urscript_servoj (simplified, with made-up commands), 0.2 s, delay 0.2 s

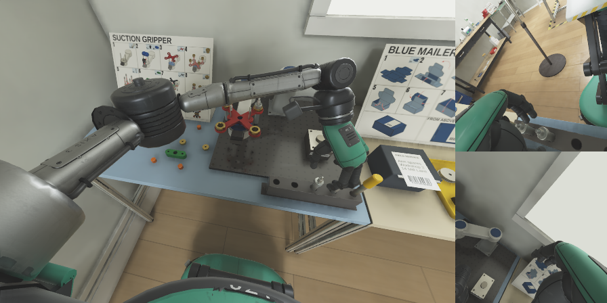R joints 117 45 -53 94 78 -114 42, 478 -213 498, 0 -1 -100, 100 0 0, 96, tips 15 -12 123, 21 106 124, 4 106 125, -13 107 122, -28 104 102. L joints 85 0 -82 72 110 -81 -71, 381 -166 117, 0 0 -100, 77 64 0, 44, tips 15 -17 125, 24 -76 125, 6 -76 125, -10 -41 66, -22 -39 59. Torso joints 231. Base. Head 11 45. Camera 139 15 481, 59 14 -80, 19 -98 -3
right: servoj([2.0402, 0.7805, -0.9281, 1.6416, 1.3529, -1.9932, 0.7370])
right: rq_move(0)
right: set_thumb([0.015, -0.012, 0.123])
right: set_index([0.021, 0.106, 0.124])
right: set_middle([0.004, 0.106, 0.125])
right: set_ring([-0.013, 0.107, 0.122])
right: set_little([-0.028, 0.104, 0.102])
left: servoj([1.4916, -0.0067, -1.4234, 1.2558, 1.9191, -1.4145, -1.2400])
left: rq_move(138)
left: set_thumb([0.015, -0.017, 0.125])
left: set_index([0.024, -0.076, 0.125])
left: set_middle([0.006, -0.076, 0.125])
left: set_ring([-0.010, -0.041, 0.066])
left: set_little([-0.022, -0.039, 0.059])
set_torso([0.231])
set_base([0.000, 0.000, 0.0000])
set_head([0.1939, 0.7837])

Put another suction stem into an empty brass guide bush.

left: servoj([1.4757, -0.0076, -1.4304, 1.2520, 1.9089, -1.4041, -1.2507])
left: rq_move(156)
left: set_thumb([0.015, -0.023, 0.125])
left: set_index([0.024, -0.071, 0.125])
left: set_middle([0.006, -0.071, 0.125])
left: set_little([-0.022, -0.040, 0.059])
